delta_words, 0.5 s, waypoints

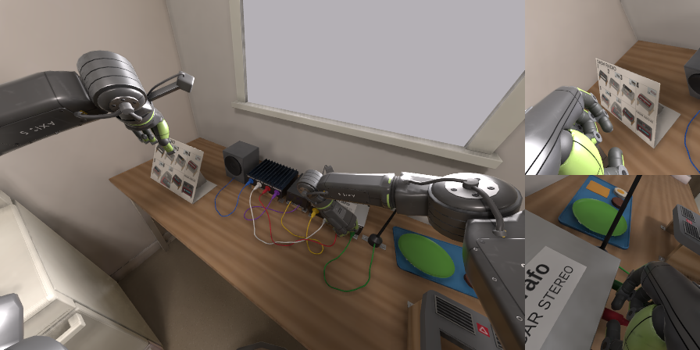R 263 512 362, 16 98 15, 81 -4 -58, 4, tips 15 34 106, 18 61 107, 7 45 64, -10 42 57, -22 41 51. L -246 232 413, 7 98 17, 53 10 -84, 10, tips 17 -29 106, 18 -65 108, 6 -43 74, -10 -40 66, -21 -39 60. Base. Head 11 38. Camera 1269, 0 61 79, 100 0 0

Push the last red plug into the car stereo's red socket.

R left 1 tipaway 0 open 14t505489501i499507502m500498509r500498508l501498508 L right 0 tipaway 0t500500500i500500500m500500499r500500500l501500500 B500500500
